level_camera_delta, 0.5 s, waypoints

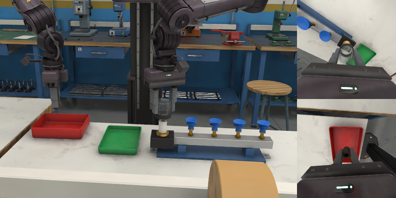R -312 370 1003, 0 100 0, -7 0 100, 23. L 49 330 860, 0 100 0, -92 0 -40, 44. Base. Camera 475, 0 33 94, 100 -1 0

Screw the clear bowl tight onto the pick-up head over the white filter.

R500500500500500500490 L499529500500500500490 B500500500
